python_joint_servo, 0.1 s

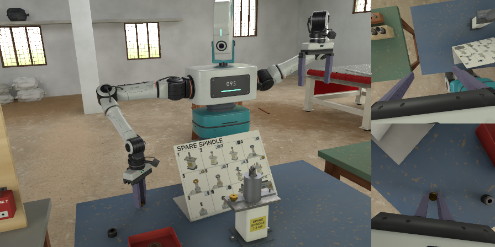R joints 81 98 -117 114 -105 57 -21, 266 -482 25, 0 0 -100, 67 -75 0, 24. L joints 145 58 -104 103 -53 115 -130, 342 300 477, 0 0 -100, 0 -100 0, 128. Torso joints 390. Base. Camera 1348 -641 689, -91 31 -29, 33 94 -4
right.servo_j([1.422, 1.708, -2.041, 1.990, -1.831, 1.002, -0.375])
right.gripper.move(0.024)
left.servo_j([2.527, 1.016, -1.814, 1.805, -0.929, 2.005, -2.270])
left.gripper.move(0.128)
torso.move(0.390)
base.move(0.000, 0.000, 0.000)

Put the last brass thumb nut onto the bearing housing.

right.servo_j([1.452, 1.757, -1.943, 2.047, -1.789, 1.127, -0.497])
right.gripper.move(0.000)
